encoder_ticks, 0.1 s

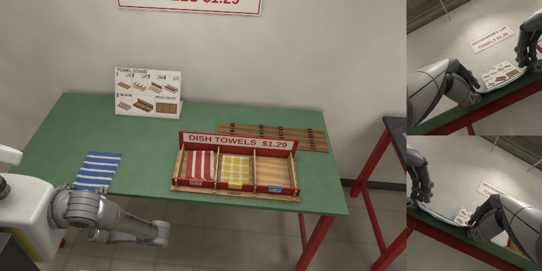R joints 16 37 -85 94 -90 -80 129, 444 -80 14, 89 21 -41, 42 0 91, 8, tips 16 34 134, 25 59 135, 6 58 136, -11 57 132. L joints 31 34 -106 94 -77 -97 130, 444 71 14, 89 -21 -41, -42 0 -91, 10, tips 16 -34 134, 25 -61 136, 6 -58 135, -11 -59 132. Torso joints 760. Base. Camera -464 -684 1363, 71 7 -70, 11 -99 1
2228,2464,1076,3121,1020,1137,3521,8,16,34,134,25,59,135,6,58,136,-11,57,132,2395,2438,842,3119,1167,948,3530,10,16,-34,134,25,-61,136,6,-58,135,-11,-59,132,760,0,0,2048

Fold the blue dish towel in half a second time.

2228,2465,1076,3122,1020,1137,3521,0,17,39,134,25,54,135,6,53,136,-11,51,131,2395,2438,842,3119,1166,948,3530,1,17,-38,134,25,-56,136,6,-53,135,-11,-53,132,760,0,0,2048
